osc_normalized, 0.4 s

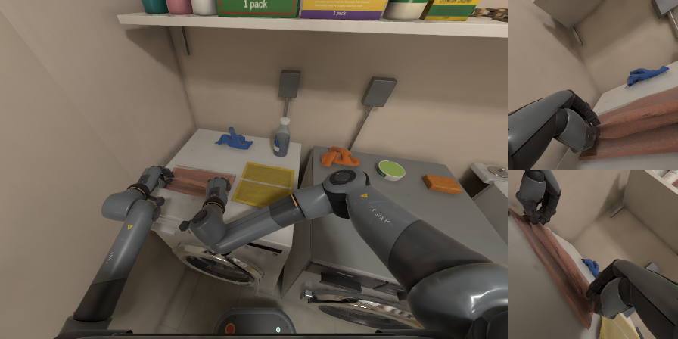R 522 126 876, 54 -13 -83, 84 14 52, 0, tips 17 51 118, 24 57 124, 6 57 125, -13 52 121. L 579 343 880, 54 -14 -83, -84 -14 -52, 0, tips 18 -44 120, 25 -59 125, 6 -59 124, -13 -52 121. Base. Head 0 46. Camera 130 0 1399, 70 0 -72, 0 -100 0

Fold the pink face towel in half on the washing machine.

[-0.008, 0.000, 0.013, 0.027, 0.117, 0.001, 1.00, -0.017, -0.157, 0.067, 0.008, 0.100, 0.036, 0.000, 0.069, 0.019, -0.005, 0.040, 0.000, -0.004, 0.000, 0.007, 0.020, 0.112, 0.000, 1.00, -0.021, 0.152, 0.070, 0.010, -0.103, 0.042, 0.000, -0.062, 0.017, -0.005, -0.057, 0.000, 0.000, 0.000, 0.000, 0.000, 0.000]
